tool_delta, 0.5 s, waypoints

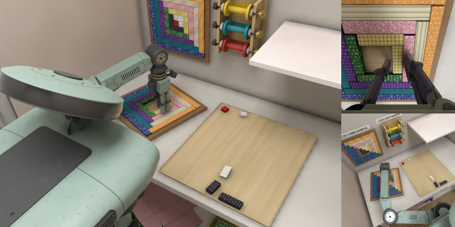R -91 893 1156, 0 100 0, 61 0 -79, 35. Base. Camera 939, -4 63 78, 100 6 0

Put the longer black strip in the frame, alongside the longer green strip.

R461693478501500554500 B500500500
